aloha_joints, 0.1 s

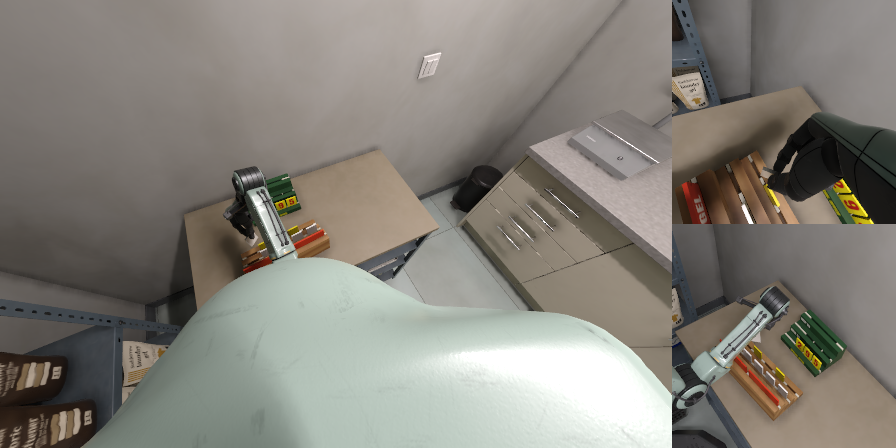R joints -10 19 99 20 -106 -19, 551 169 154, -37 -3 -93, 70 64 -30, 0, tips 24 37 150, 27 56 145, 7 43 87, -12 40 81. Torso joints 786. Camera 92 -21 889, 46 -15 -87, -31 -95 0
[-0.170, 0.337, 1.736, 0.357, -1.852, -0.328, 0.00, 0.024, 0.037, 0.150, 0.027, 0.056, 0.145, 0.007, 0.043, 0.087, -0.012, 0.040, 0.081, 0.786]

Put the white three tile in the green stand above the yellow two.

[-0.163, 0.417, 1.623, 0.374, -1.883, -0.486, 0.00, 0.025, 0.040, 0.150, 0.027, 0.054, 0.143, 0.007, 0.043, 0.087, -0.012, 0.040, 0.081, 0.786]
